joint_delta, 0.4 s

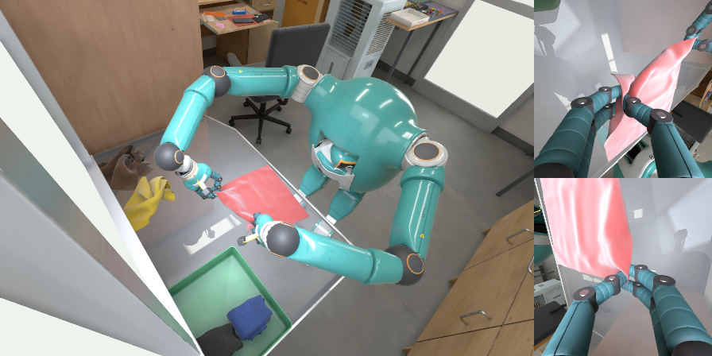R joints 117 55 -93 67 128 -98 41, 527 -185 869, -48 16 -86, 87 -7 -49, 0, tips 0 -1 145, 12 6 148, -12 3 146. L joints 95 45 -53 83 -73 83 -56, 516 2 870, -26 -52 -82, -30 -76 58, 0, tips 0 0 145, 12 -6 148, -12 -3 146. Torso joints 378. Base. Camera 814 227 1574, -50 -38 -78, -71 69 12

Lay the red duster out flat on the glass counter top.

R498513503491489489475501t500523486i500479489m500483491 L512487496487494496520500t500478486i500521489m500517491
